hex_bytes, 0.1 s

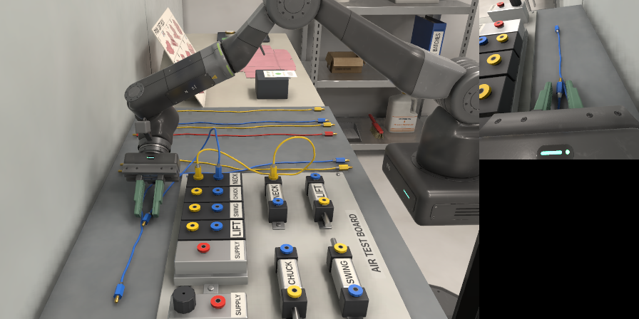R -185 503 736, -2 57 -82, -100 0 2, 24. Base. Camera 524, 0 47 88, 100 0 0

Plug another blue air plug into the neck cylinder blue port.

7FA7FF804800800800FEE800800800
